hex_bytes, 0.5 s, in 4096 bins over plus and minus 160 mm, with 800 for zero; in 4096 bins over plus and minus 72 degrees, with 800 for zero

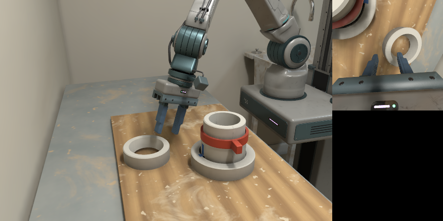R -8 340 681, -28 95 -16, -80 -32 -50, 44. Base. Camera 416, -1 39 92, 100 3 0

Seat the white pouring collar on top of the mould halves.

7EE7EF85980080080099D800800800
